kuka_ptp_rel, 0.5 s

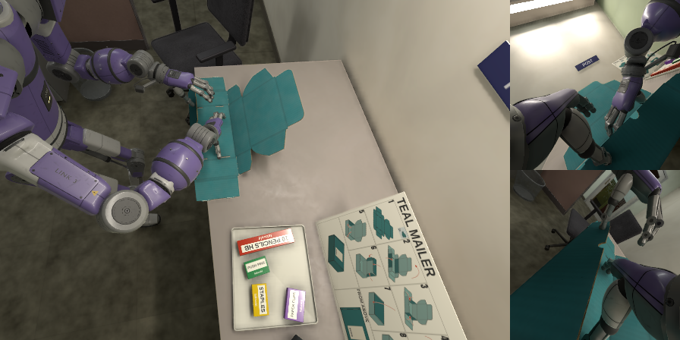R joints 69 36 -73 93 64 -39 -43, 501 -36 -2, 34 0 -94, 7 100 2, 96, tips 15 -37 106, 21 130 107, 4 130 108, -13 131 104. L joints 6 12 -12 127 20 -34 -11, 442 77 88, 55 -25 -80, -73 32 -60, 79, tips 15 -3 126, 21 -97 126, 4 -97 126, -12 -97 121. Torso joints 456. Base. Camera 480 -537 810, 15 40 -91, 98 -16 9

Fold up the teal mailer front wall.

R: PTP_REL {A1 -0.01, A2 -0.01, A3 0.00, A4 -0.05, A5 0.05, A6 0.02, A7 -0.06}
L: PTP_REL {A1 -8.34, A2 0.29, A3 4.03, A4 5.12, A5 -6.31, A6 1.60, A7 6.21}
L: GRIP(96.0)
L: SET_thumb({thumb_x 0.8, thumb_y 11.9, thumb_z -3.0})
L: SET_index({index_x 0.0, index_y -4.2, index_z -0.3})
L: SET_middle({middle_x 0.0, middle_y -3.2, middle_z 0.1})
L: SET_ring({ring_x -0.1, ring_y -3.9, ring_z 0.2})
